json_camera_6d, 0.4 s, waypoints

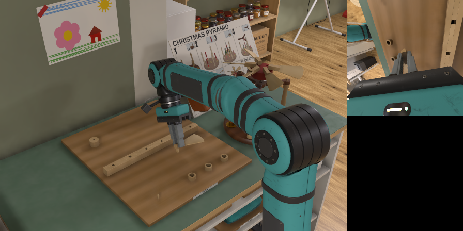R 16 87 1274, 20 97 14, -64 2 77, 12. Camera 848, 0 -84 -55
{"arm": {"position": [0.016, 0.087, 1.274], "rotation": [-0.743, 0.239, -0.625, -0.639, 0.021, 0.769], "gripper": 0.012}}

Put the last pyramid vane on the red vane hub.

{"arm": {"position": [0.038, -0.028, 1.218], "rotation": [-0.742, 0.252, -0.621, -0.643, -0.007, 0.765], "gripper": 0.000}}
